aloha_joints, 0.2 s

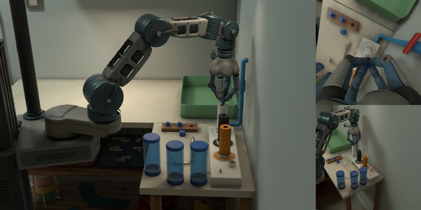R joints 33 -46 36 67 -3 76 53, 657 26 187, 0 1 -100, 80 -59 -1, 10, tips 0 -14 157, 15 0 157, 0 15 157, -15 0 157. Torso joints 578. Base. Camera 150 -1413 812, 16 90 -40, 98 -19 -3
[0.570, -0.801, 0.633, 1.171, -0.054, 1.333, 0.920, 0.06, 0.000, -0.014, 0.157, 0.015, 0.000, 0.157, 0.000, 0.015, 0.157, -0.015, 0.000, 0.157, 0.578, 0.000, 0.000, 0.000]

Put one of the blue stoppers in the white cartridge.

[0.572, -0.814, 0.635, 1.182, -0.020, 1.325, 0.899, 0.00, 0.000, 0.003, 0.147, -0.010, 0.000, 0.142, 0.000, -0.009, 0.142, 0.009, 0.000, 0.142, 0.578, 0.000, 0.000, 0.000]
